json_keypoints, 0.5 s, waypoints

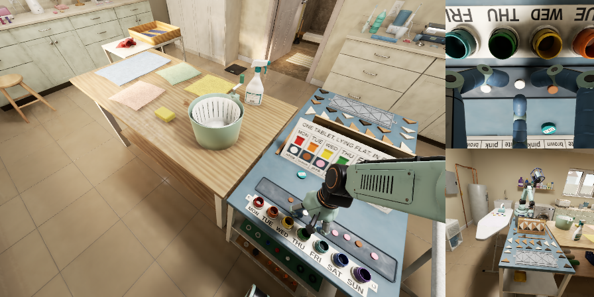R 363 139 62, -1 0 -100, 54 84 0, 29, tips 0 -23 133, 20 12 133, -19 11 132. Base. Camera 38 256 665, 51 38 -77, 60 -80 0
{"arm": {"points": [363.7, 138.8, 182.0, 349.2, 118.4, 62.1, 375.9, 160.1, 62.0], "thumb": [0.0, -22.9, 132.5], "index": [19.8, 11.6, 132.7], "middle": [-19.3, 11.3, 132.2]}, "base": [0.0, 0.0, 0.000]}

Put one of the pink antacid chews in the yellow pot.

{"arm": {"points": [398.8, 37.2, 160.5, 384.9, 16.7, 40.5, 411.2, 58.4, 40.5], "thumb": [0.0, -23.2, 132.5], "index": [20.0, 11.6, 132.6], "middle": [-18.5, 10.8, 132.2]}, "base": [0.2, -0.3, -0.001]}
